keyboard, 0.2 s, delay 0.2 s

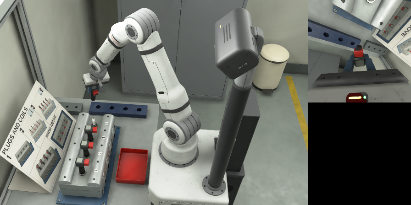R -261 1136 1196, -24 94 24, -89 -11 -44, 32. Base. Camera 1341, 2 71 70, 100 -2 0

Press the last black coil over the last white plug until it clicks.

> d4 r22 s47 q19 l5 x31
